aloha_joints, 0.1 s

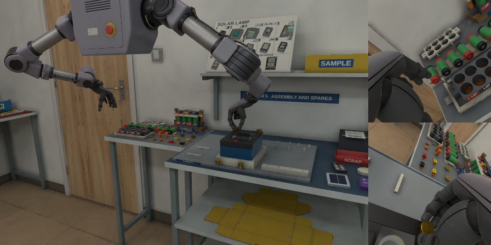R joints -20 56 110 86 -66 -69, 318 -391 128, -1 -1 -100, 23 97 -1, 14, tips 15 33 124, 22 63 125, 5 62 125, -11 40 64, -27 38 57. L joints -53 52 136 1 -46 51, 274 360 178, 0 0 -100, -100 0 0, 96, tips 15 12 123, 26 -105 124, 5 -106 125, -16 -106 122, -40 -102 103. Torso joints 569. Base. Camera -875 -781 451, 85 47 -23, 48 -88 -3
[-0.918, 0.900, 2.368, 0.009, -0.801, 0.894, 1.00, 0.015, 0.012, 0.123, 0.026, -0.105, 0.124, 0.005, -0.106, 0.125, -0.016, -0.106, 0.122, -0.040, -0.102, 0.103, -0.350, 0.978, 1.926, 1.503, -1.152, -1.209, 0.15, 0.015, 0.033, 0.124, 0.022, 0.063, 0.125, 0.005, 0.062, 0.125, -0.011, 0.040, 0.064, -0.027, 0.038, 0.057, 0.569, 0.000, 0.000, 0.000]

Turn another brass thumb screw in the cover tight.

[-0.915, 0.890, 2.370, 0.012, -0.806, 0.883, 1.00, 0.015, 0.012, 0.123, 0.026, -0.105, 0.124, 0.005, -0.106, 0.125, -0.016, -0.106, 0.122, -0.040, -0.102, 0.103, -0.598, 1.098, 2.054, 1.291, -0.681, -0.670, 0.00, 0.017, 0.048, 0.119, 0.021, 0.054, 0.123, 0.005, 0.054, 0.122, -0.011, 0.040, 0.061, -0.027, 0.038, 0.055, 0.569, 0.000, 0.000, 0.000]
